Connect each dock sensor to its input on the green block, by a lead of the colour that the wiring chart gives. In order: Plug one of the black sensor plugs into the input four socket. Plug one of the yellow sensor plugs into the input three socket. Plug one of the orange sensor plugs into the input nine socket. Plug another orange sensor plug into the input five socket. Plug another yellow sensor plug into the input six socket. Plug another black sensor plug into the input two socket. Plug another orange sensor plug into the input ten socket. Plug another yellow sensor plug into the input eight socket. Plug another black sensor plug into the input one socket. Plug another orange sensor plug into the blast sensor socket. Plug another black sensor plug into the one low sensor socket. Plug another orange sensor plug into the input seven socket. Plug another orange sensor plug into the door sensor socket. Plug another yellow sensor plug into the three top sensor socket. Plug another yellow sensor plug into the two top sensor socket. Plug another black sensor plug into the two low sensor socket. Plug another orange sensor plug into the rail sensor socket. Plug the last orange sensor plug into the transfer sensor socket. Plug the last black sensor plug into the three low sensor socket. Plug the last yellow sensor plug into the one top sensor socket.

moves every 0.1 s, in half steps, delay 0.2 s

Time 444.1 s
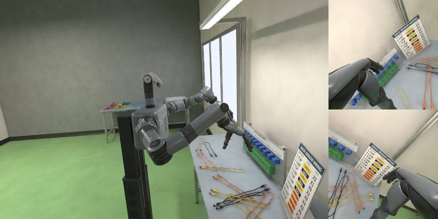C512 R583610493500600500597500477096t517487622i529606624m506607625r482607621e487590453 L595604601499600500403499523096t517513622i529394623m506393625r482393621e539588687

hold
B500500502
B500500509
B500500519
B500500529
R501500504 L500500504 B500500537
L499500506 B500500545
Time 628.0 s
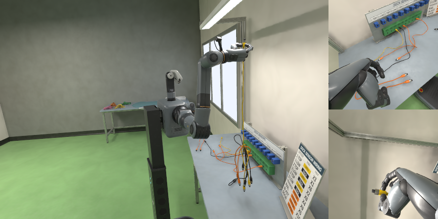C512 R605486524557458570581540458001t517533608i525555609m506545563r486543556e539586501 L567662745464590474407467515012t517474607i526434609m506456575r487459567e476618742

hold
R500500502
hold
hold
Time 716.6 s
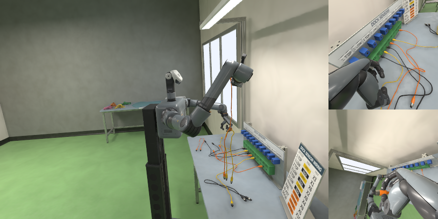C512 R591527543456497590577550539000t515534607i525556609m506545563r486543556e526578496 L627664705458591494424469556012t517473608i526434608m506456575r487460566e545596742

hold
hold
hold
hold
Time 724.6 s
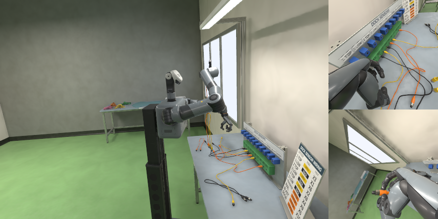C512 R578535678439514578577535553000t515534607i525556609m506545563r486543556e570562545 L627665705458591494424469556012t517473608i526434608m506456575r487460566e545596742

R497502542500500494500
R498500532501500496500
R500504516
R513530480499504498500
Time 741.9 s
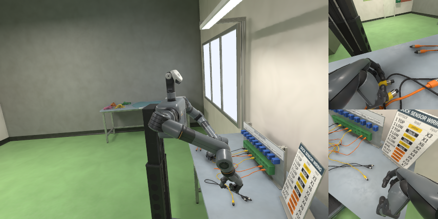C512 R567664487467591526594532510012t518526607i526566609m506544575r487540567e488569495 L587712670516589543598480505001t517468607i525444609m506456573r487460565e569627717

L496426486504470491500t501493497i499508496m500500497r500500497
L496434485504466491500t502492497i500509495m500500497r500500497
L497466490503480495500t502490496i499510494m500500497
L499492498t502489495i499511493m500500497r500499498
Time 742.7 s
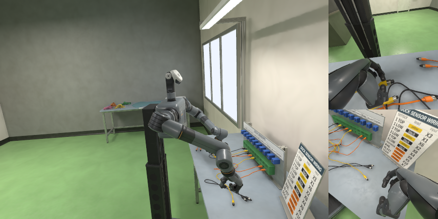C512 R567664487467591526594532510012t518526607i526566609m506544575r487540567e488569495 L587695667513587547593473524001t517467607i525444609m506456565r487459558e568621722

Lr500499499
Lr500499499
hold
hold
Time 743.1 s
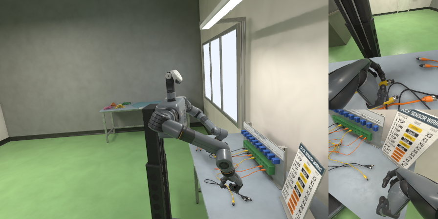C512 R567664487467591526594532510012t518526607i526566609m506544575r487540567e488569495 L586696667513587547593473523001t517468608i525444610m506455563r487458557e569621722

hold
L499474488505474496500
L495448474513448494500
L495438472517438495500t501494498i499507496
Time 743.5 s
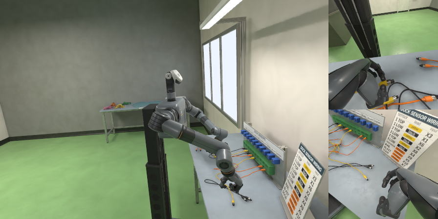C512 R567664487467591526594532510012t518526607i526566609m506544575r487540567e488569495 L587696667513587547593473523001t517468608i525444610m506455563r486457556e569621722

L495440474518438499500t501493497i499508495
L497438474520440505500t501491496i499509494e523474500
L497434474521440509500t502490496i499510494e527466501
L499432473520440513500t502489495i499511493
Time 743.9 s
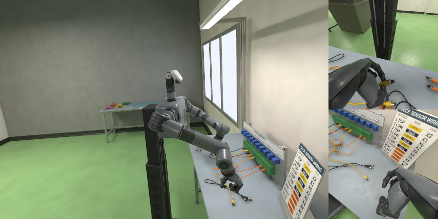C512 R567665487467591526594532510012t518526607i526566609m506544575r487540567e488569495 L585683662494581558575466556001t517468608i525445610m506455563r486457556e570620722

L496430472517440518500t503488495i499512492
L498426471516442521500
L498426469513442523500
L502426468509442526500
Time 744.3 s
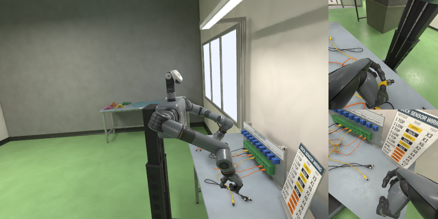C512 R567665487467591526594532510012t518526607i526566609m506544575r487540567e488569495 L583668656460570559548461578001t517467608i525445610m506455563r486457556e574614722

L504424468504442528500
L509420471500442531500
L512416474499444534500
L516408481497444534500e474476528
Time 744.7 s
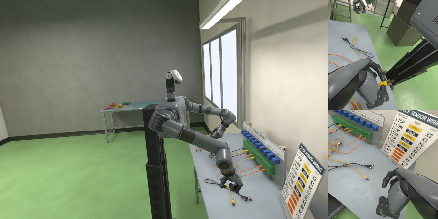C512 R567665487467591526594532510012t518526607i526566609m506544575r487540567e488569495 L582651648426555539518461590001t517467608i525445610m506455563r486457556e574610724

L518400489495444535500
L518392497493446535500
L519382501493448535500e454458537
L515376500494452531500e448486531
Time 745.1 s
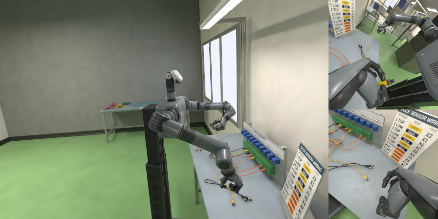C512 R567665487467591526594532510012t518526607i526566609m506544575r487540567e488569495 L585630642406535502488463592001t517467608i525445610m506455563r486457556e568604730

L510374497495456526500e451518520
L505372495495458520500e457544510
L502372493494458516500e466558499
L501370498493458512500e482564486
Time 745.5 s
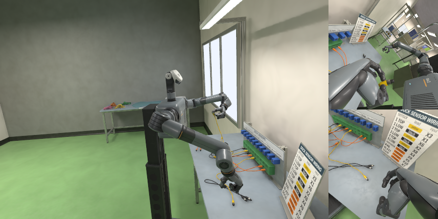C512 R567664487467591526594532510012t518526607i526566609m506544575r487540567e488569495 L589602641407513466464462585001t517467608i525445610m506455563r486457556e558600737

L504372505492456510500e492546486
L505384511494460508500e492510500
L503402512495466505500e492482510
L503420512495474504500e496474509
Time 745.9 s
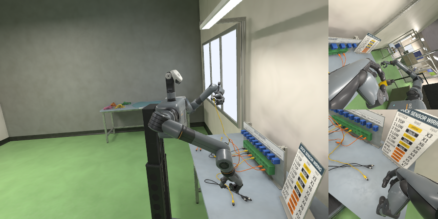C512 R567664487467591526594532510012t518526607i526566609m506544575r487540567e488569495 L590574639422503438442461571001t517467608i525445610m506455563r486457556e554611736

L503432510495480504500e496474509
L504436507497482503500
L504440505497484505500t502490496i499511493
L501440504497486505500t502491496i499510494
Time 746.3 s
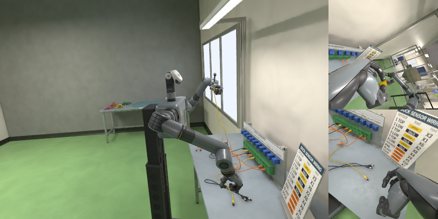C512 R567664487467591526594532510012t518526607i526566609m506544575r487540567e488569495 L592555641436499423429461559001t517467608i525445610m506455563r486457556e553606738

L499438502497486503500t502490496i499511493
L498438501497488503500t503489495i499512492
L496440501495488504500t503488494
L494440500495490504500t502490496i499511493
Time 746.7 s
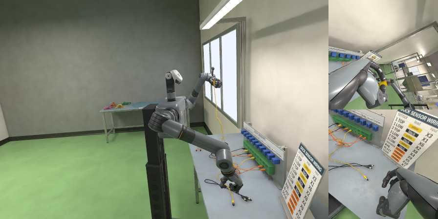C512 R567665487467591526594532510012t518526607i526566609m506544575r487540567e488569495 L593541642446496416424460551001t517467608i525445610m506455563r486457556e553599739

L494444500495492504500t502494497i500508495
L496464499496494501500t502495498i500506496
hold
hold
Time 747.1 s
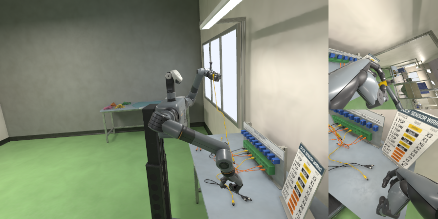C512 R567664487467591526594532510012t518526607i526566609m506544575r487540567e488569495 L592528641453492412421459546001t517467608i525445610m506455563r486457556e555591740

hold
L500500500
hold
hold
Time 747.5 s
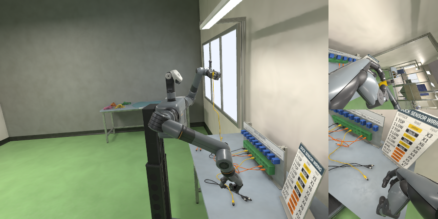C512 R567664487467591526594532510012t518526607i526566609m506544575r487540567e488569495 L592527641454492412421460545001t517468608i525445609m506455563r486457556e555590740

hold
hold
hold
hold
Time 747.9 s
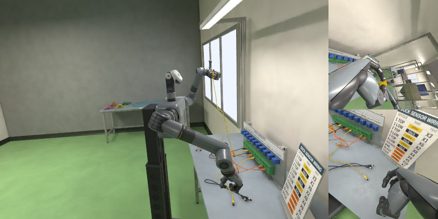C512 R567664487467591526594532510012t518526607i526566609m506544575r487540567e488569495 L592527641454492412421460546001t517468608i525445609m506455563r486457556e555590740

hold
hold
hold
hold
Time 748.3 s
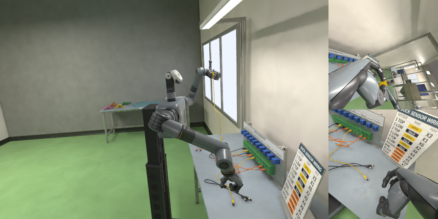C512 R567664487467591526594532510012t518526607i526566609m506544575r487540567e488569495 L592527641454492412421460546001t517468608i525445609m506455563r486457556e555590740

hold
hold
hold
hold
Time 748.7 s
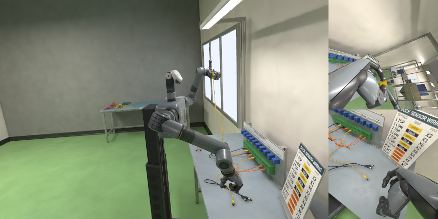C512 R567664487467591526594532510012t518526607i526566609m506544575r487540567e488569495 L592527641454492412421460546001t517468608i525445609m506455563r486457556e555590740

hold
hold
hold
hold
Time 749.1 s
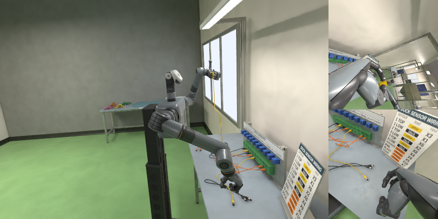C512 R567664487467591526594532510012t518526607i526566609m506544575r487540567e488569495 L592527641454492412421460546001t517468608i525445609m506455563r486457556e555590740

hold
hold
hold
hold
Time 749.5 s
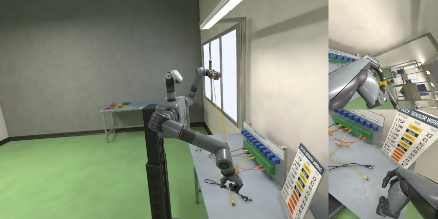C512 R567664487467591526594532510012t518526607i526566609m506544575r487540567e488569495 L592527641454492412421460546001t517468608i525445609m506455563r486457556e555590740

hold
hold
hold
hold
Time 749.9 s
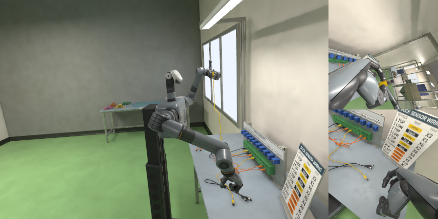C512 R567664487467591526594532510012t518526607i526566609m506544575r487540567e488569495 L592527641454492412421460546001t517468608i525445609m506455563r486457556e555590740

hold
hold
hold
hold
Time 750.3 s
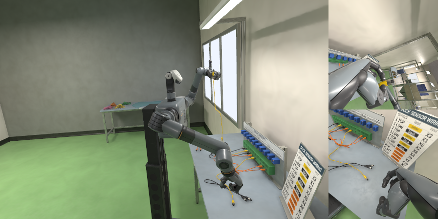C512 R567664487467591526594532510012t518526607i526566609m506544575r487540567e488569495 L592527641454492412421460546001t517468608i525445609m506455563r486457556e555590740

hold
hold
hold
hold
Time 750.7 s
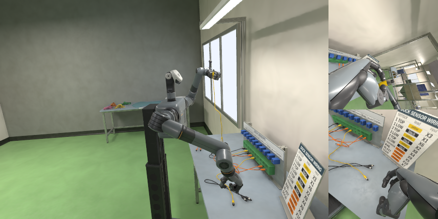C512 R567664487467591526594532510012t518526607i526566609m506544575r487540567e488569495 L592527641454492412421460546001t517468608i525445609m506455563r486457556e555590740

hold
hold
hold
hold
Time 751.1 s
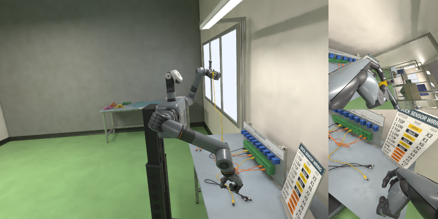C512 R567664487467591526594532510012t518526607i526566609m506544575r487540567e488569495 L592527641454492412421460546001t517468608i525445609m506455563r486457556e555590740

hold
hold
hold
hold
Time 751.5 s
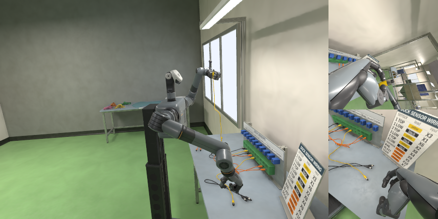C512 R567664487467591526594532510012t518526607i526566609m506544575r487540567e488569495 L592527641454492412421460546001t517468608i525445609m506455563r486457556e555590740

hold
hold
hold
hold
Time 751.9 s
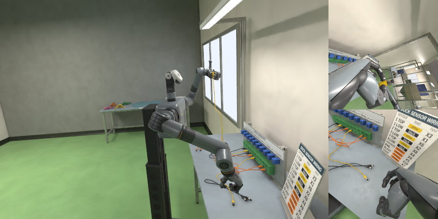C512 R567664487467591526594532510012t518526607i526566609m506544575r487540567e488569495 L592527641454492412421460546001t517468608i525445609m506455563r486457556e555590740

hold
hold
hold
hold
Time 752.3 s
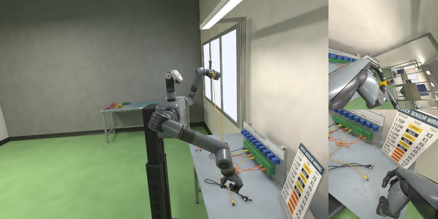C512 R567664487467591526594532510012t518526607i526566609m506544575r487540567e488569495 L592527641454492412421460546001t517468608i525445609m506455563r486457556e555590740

hold
hold
hold
hold
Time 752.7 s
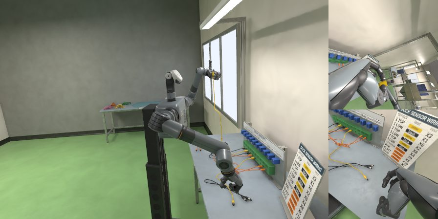C512 R567664487467591526594532510012t518526607i526566609m506544575r487540567e488569495 L592527641454492412421460546001t517468608i525445609m506455563r486457556e555590740

hold
hold
hold
hold
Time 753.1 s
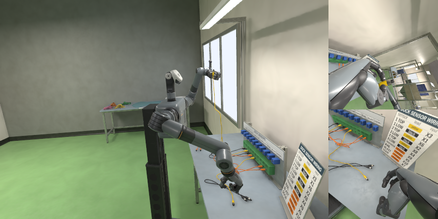C512 R567664487467591526594532510012t518526607i526566609m506544575r487540567e488569495 L592527641454492412421460546001t517468608i525445609m506455563r486457556e555590740

hold
L507476481500496500500
L514452461500490500500
L518434443498484499500i500507495
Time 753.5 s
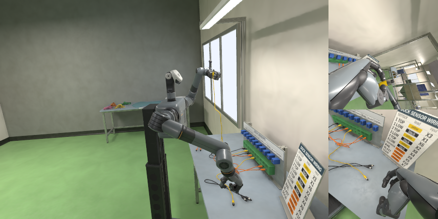C512 R567664487467591526594532510012t518526607i526566609m506544575r487540567e488569495 L592527641454492412421460546001t517468608i525445609m506455563r486457556e555590740

L521424434495482497500t502493497i499509494
L523418432493480496500t502492497
L524418435491480496500t502490496i499511493
L520428445491482496500i499512492
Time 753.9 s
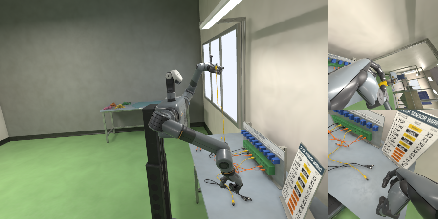C512 R567664487467591526594532510012t518526607i526566609m506544575r487540567e488569495 L596514630462491408416461538002t517468608i525445609m506455563r486457556e553570738

L517442456493484498500t502488495i499513491
L510466475494490500500
hold
Lt503488495
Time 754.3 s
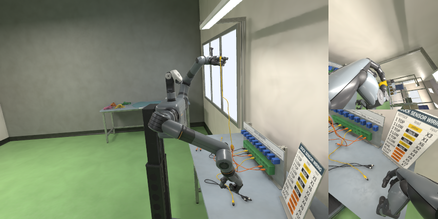C512 R567665486467591526594532510012t518526607i526566609m506544575r487540567e488569495 L601498618474487404411466529001t517468608i525445609m506455563r486457556e546547731

hold
hold
hold
hold
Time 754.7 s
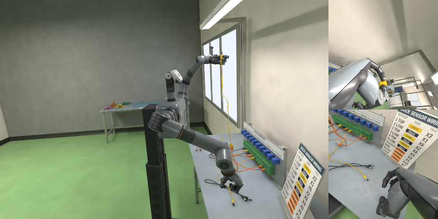C512 R567664487467591526594532510012t518526607i526566609m506544575r487540567e488569495 L602497617476486404410466528001t517468608i525445609m506455563r486457556e545545730

L497498497
hold
L501500502
L501500502
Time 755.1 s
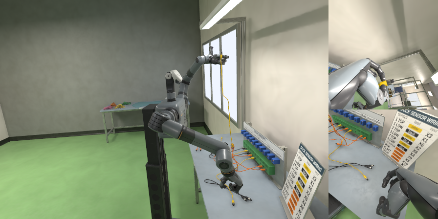C512 R567665486467591526594532510012t518526607i526566609m506544575r487540567e488569495 L601497616476486404410466528001t517468608i525445609m506455563r486457556e545545730

hold
hold
hold
hold
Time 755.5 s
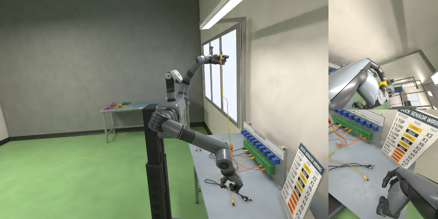C512 R567664487467591526594532510012t518526607i526566609m506544575r487540567e488569495 L601496617476486404410466528001t517468608i525445609m506455563r486457556e545545730

hold
hold
B500500498
B500500490
B500500474
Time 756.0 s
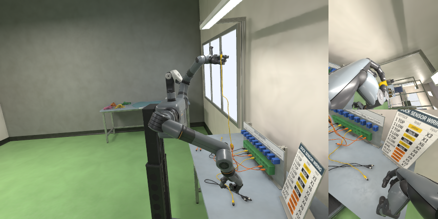C512 R567664487467591526594532510012t518526607i526566609m506544575r487540567e488569495 L601496617476486404410466528001t517468608i525445609m506455563r486457556e545545730

R498500499 B500500457
L498500494 B500500443
R494502496 Lt502490496i499511493 B500500435
Lt502494498i500508495 B500500431
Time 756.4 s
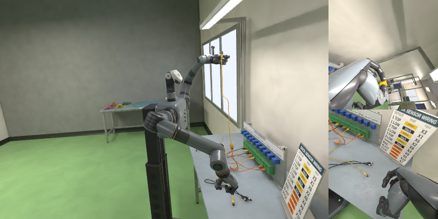C512 R558664482468591528595532503012t518526607i526566609m506544575r487540567e479569496 L601497610469486406412466534001t517468608i525445609m506455563r486457556e552545727

L497498499t502495499i500507496 B500500431
B500500436
Lt501495498 B500500445
R501498502 B500500457
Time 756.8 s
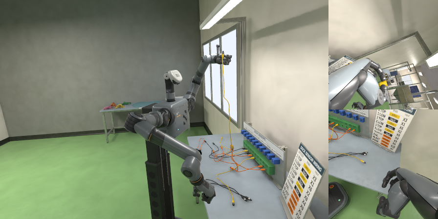C512 R527665472475591534593532484012t518526607i526566609m506544575r487540567e454569502 L596497588451486414421466551002t517468608i525445609m506455563r486457556e571545713

L502500503 B500500472
R504498502
R507498502 L504500505
hold
